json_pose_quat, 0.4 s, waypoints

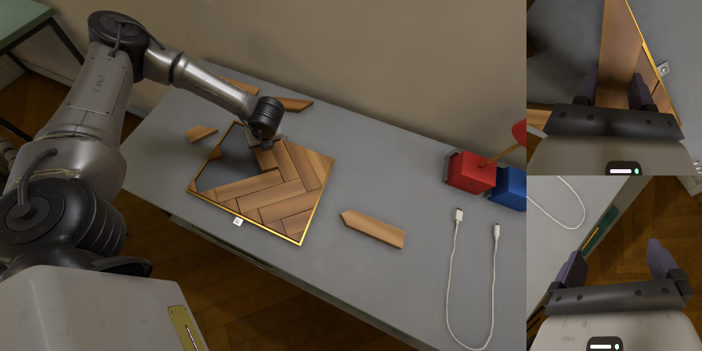R 415 -385 166, 48 -7 -88, -16 -99 0, 94. L 422 400 46, 6 25 -97, 96 -26 -1, 48. Base. Head 56 63. Camera 195 52 651, 25 37 -89, 83 -56 0
{"right": {"position": [0.415, -0.385, 0.166], "rotation": [0.018, 0.965, -0.080, 0.248], "gripper": 0.094}, "left": {"position": [0.422, 0.400, 0.046], "rotation": [0.081, -0.788, -0.602, -0.100], "gripper": 0.048}, "base": [0.000, 0.000, 0.000], "head": [0.974, 1.106]}

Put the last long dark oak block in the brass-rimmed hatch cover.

{"left": {"position": [0.424, 0.399, 0.041], "rotation": [0.081, -0.789, -0.601, -0.100], "gripper": 0.038}}
